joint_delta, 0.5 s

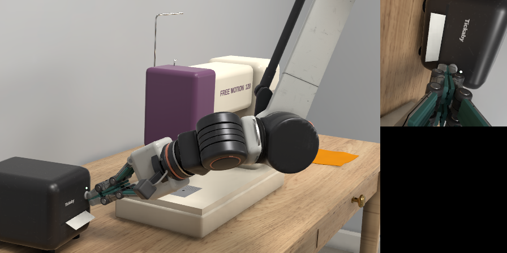R joints -1 43 159 -51 51 152, 710 -144 85, 63 -60 -50, 37 -33 87, 0. Torso joints 16. Camera 857 902 433, -27 -94 -21, -96 27 4

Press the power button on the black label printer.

R463456520481526533553
